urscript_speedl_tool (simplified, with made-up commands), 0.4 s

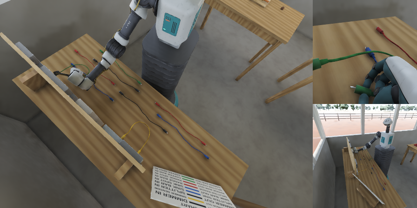R -510 996 591, -45 89 -2, -4 0 100, 1, tips 18 34 106, 20 57 108, 7 43 65, -10 41 58, -22 41 52. Base. Camera 1009, 10 92 38, 99 -11 0

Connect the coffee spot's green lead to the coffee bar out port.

speedl(in_tool([0.038, -0.005, -0.109, 0.16, 0.04, -0.03]), a=5)
rq_move(254)
set_thumb([-0.001, -0.001, 0.000])
set_index([-0.001, 0.001, 0.000])
set_middle([0.000, 0.003, -0.002])
set_ring([-0.001, 0.004, -0.002])
set_little([-0.001, 0.002, -0.003])
set_base([0.000, 0.000, 0.000])
